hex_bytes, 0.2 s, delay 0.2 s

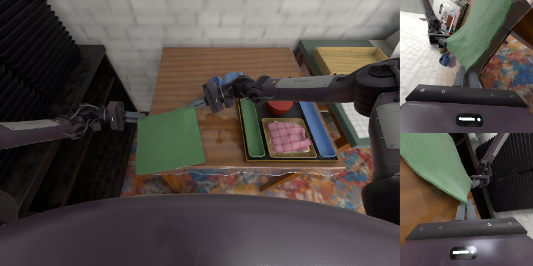R -36 493 405, -93 34 -16, -38 -88 29, 3. L -241 545 385, 97 24 8, -20 91 -37, 10. Base. Head 0 60. Camera 1251, 0 87 50, 100 0 0

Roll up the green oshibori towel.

8268187E87C87EA83DF6D82F7877E67F082A7C8FC5800800800800800
